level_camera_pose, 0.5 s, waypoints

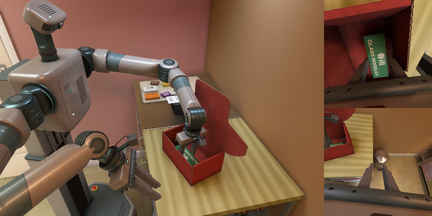R -30 594 417, 61 79 2, 4 0 -100, 30. L 102 770 731, -8 98 15, -88 0 -48, 59. Base. Camera 1745, -1 56 83, 100 2 0
R492648354561579502504500400030 L526692433492598515412500452059 B500500500

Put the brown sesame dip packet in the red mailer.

R493648354561579502504500400030 L525694433492598516412500452074
